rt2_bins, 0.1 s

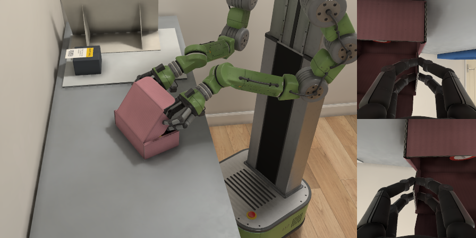R 538 -161 115, 90 -19 -40, 18 98 -6, 0, tips 18 -8 143, 18 5 142, -18 6 143, -18 -7 143. L 540 34 111, 91 -3 -41, 3 100 0, 0, tips 20 6 143, 18 -3 142, -18 -6 143, -18 7 144. Base. Camera 1112 911 987, -45 -63 -63, -82 58 0

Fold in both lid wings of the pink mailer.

0 128 128 128 128 128 128 255 128 128 128 128 128 128 128 128 128 128 128 128 128 128 128 128 128 128 255 128 136 132 128 117 134 128 116 134 128 139 134 128 128 128
